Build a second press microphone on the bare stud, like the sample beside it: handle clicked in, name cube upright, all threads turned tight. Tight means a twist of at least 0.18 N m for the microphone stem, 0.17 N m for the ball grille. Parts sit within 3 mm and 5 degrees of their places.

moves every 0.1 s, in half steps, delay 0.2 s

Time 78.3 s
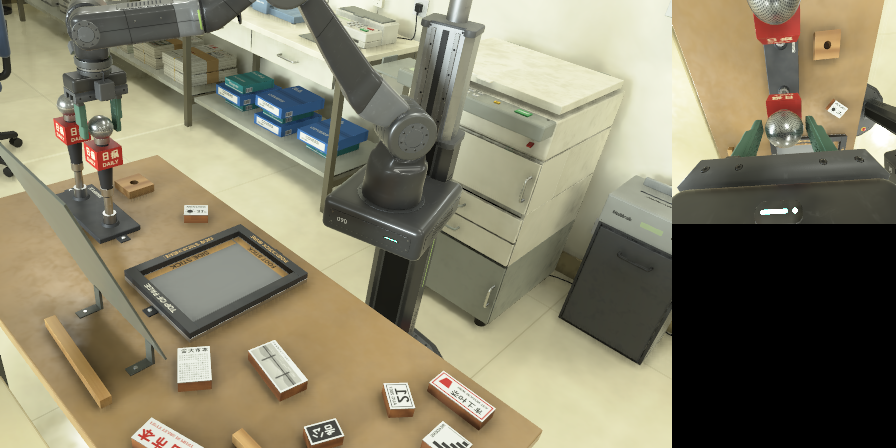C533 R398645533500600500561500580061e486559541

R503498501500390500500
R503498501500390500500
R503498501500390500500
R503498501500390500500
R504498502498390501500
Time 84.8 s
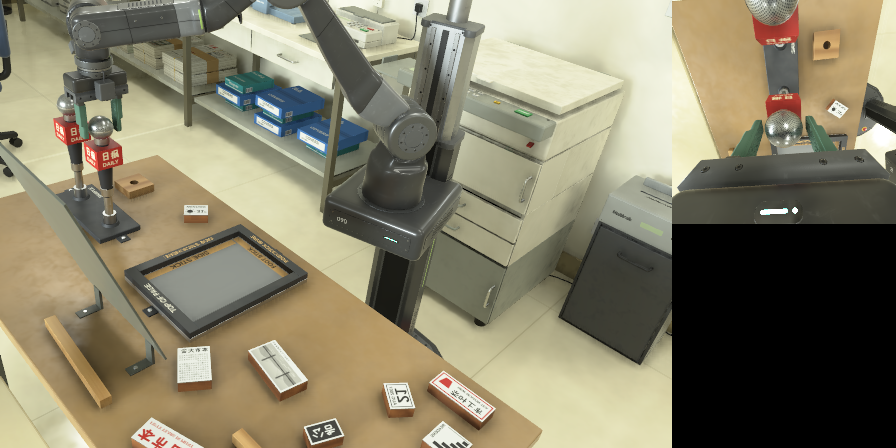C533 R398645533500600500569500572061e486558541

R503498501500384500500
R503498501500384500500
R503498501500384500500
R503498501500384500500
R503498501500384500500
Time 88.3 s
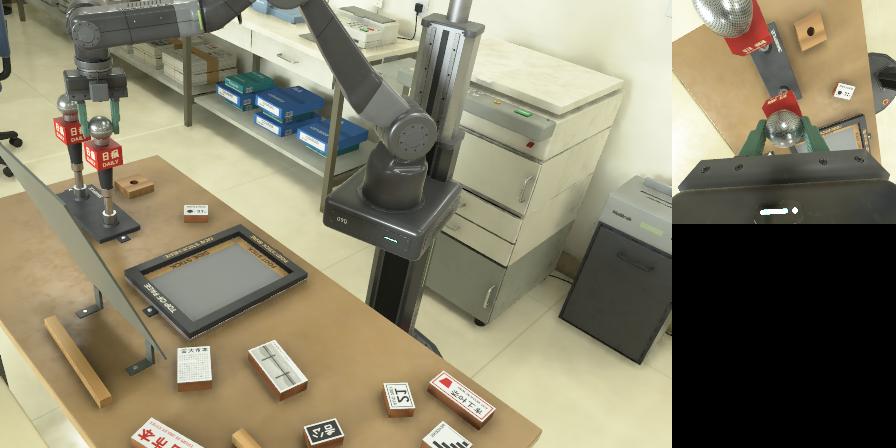C533 R398645533500600500593500538048e486559541

R503498501500576500500
R503498501500572500500
R503498501500572500500
R503498501500572500500
R504498502500558500500
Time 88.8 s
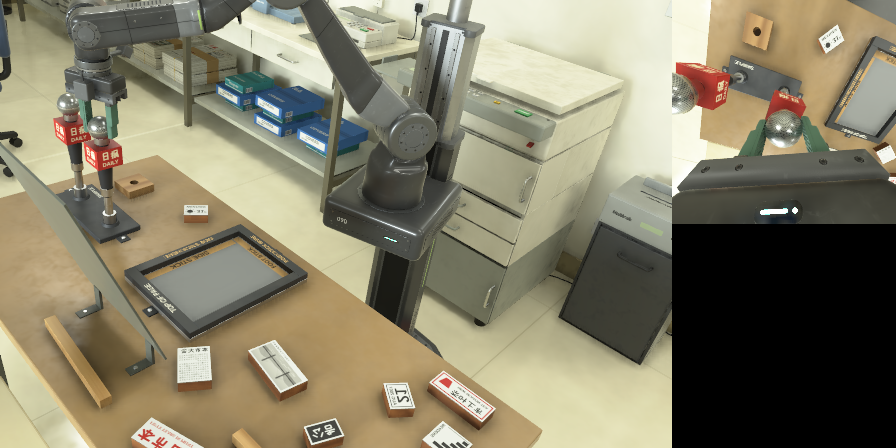C533 R398645533500600500592500460049e486559541

R504498502500530500500
hold
hold
hold
hold
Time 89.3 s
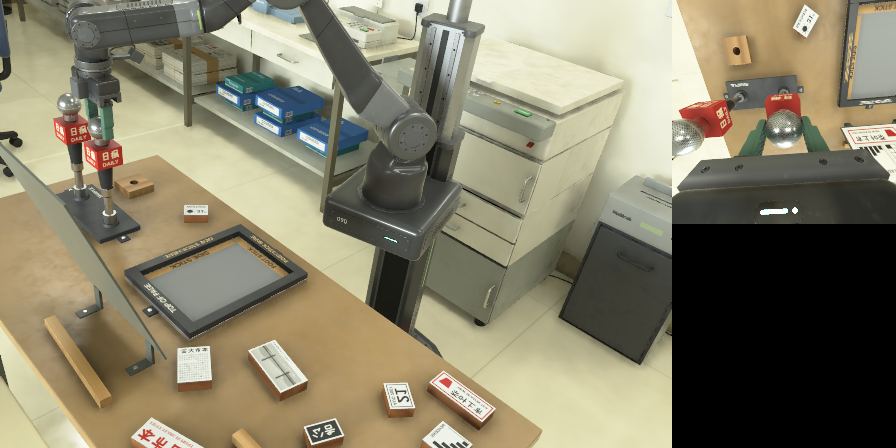C533 R398645533500600500571500430048e486559541

hold
hold
hold
R503500501500504500513
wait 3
R503492501498502501514
R503480501
R503462501
R503442501
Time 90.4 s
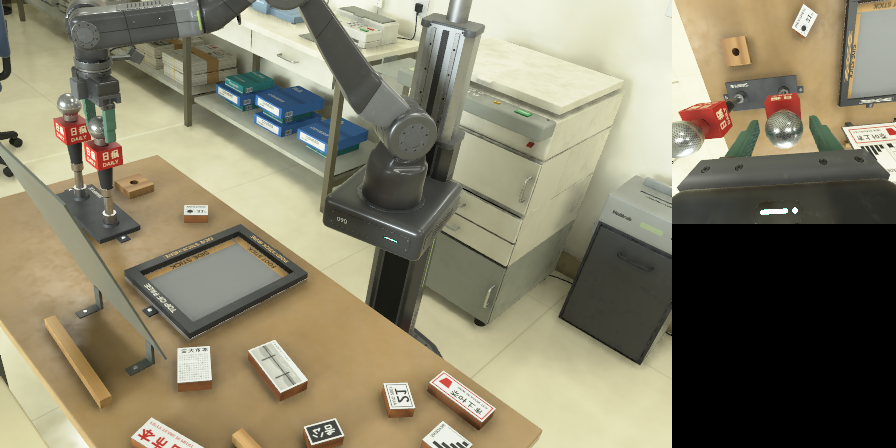C533 R398646533501600500570500429072e486559541

R503428501
R503424501
R503436501
R503456501
R504474502
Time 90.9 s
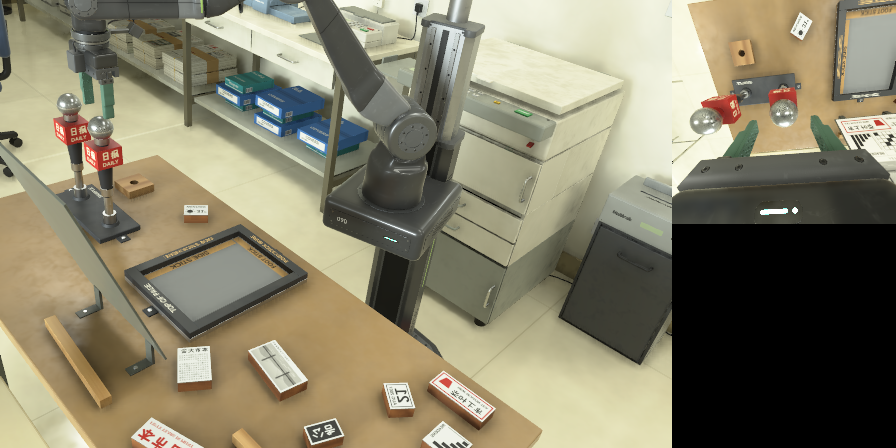C533 R398630533500600499570499429075e489556542

hold
hold
hold
hold
hold
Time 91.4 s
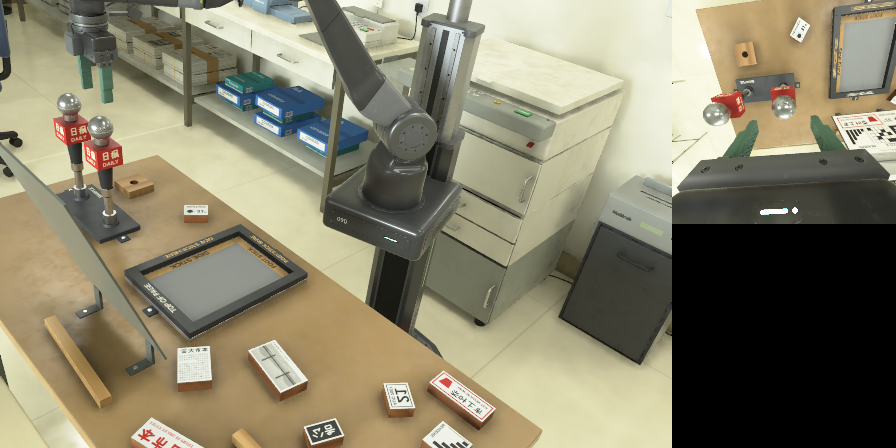C533 R398624533500600499570499429075e490555543

hold
hold
hold
hold
hold
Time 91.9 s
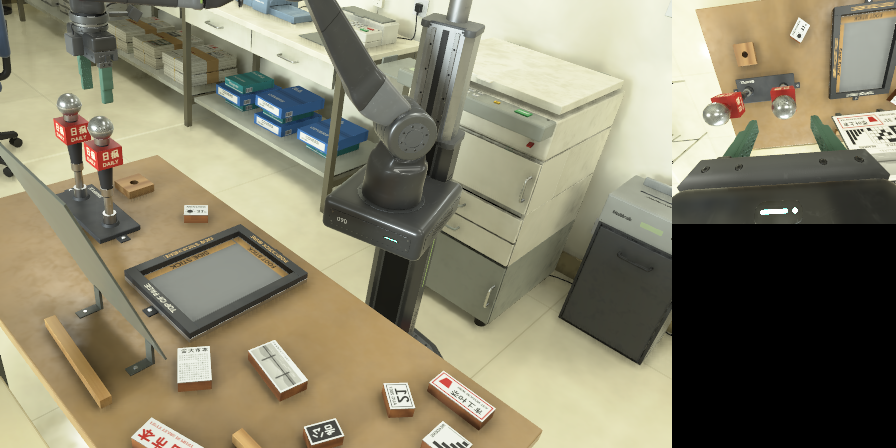C533 R398624533500600499570499429075e490555543

hold
hold
hold
hold
hold
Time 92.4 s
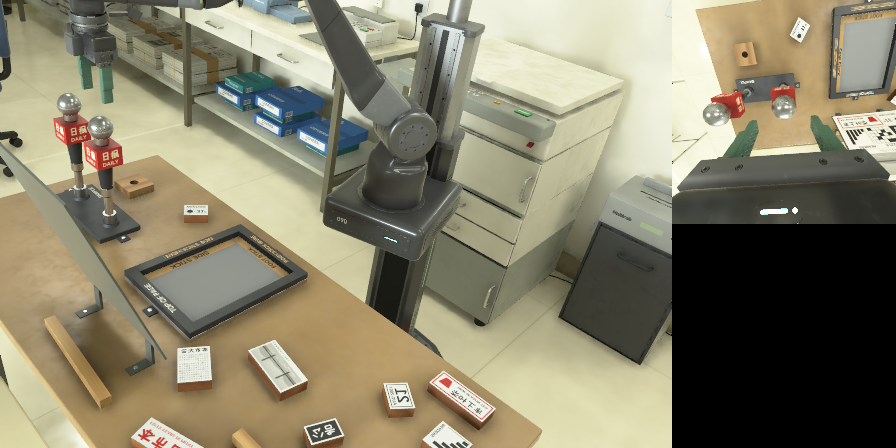C533 R398624533500600499570499429075e490555543

done
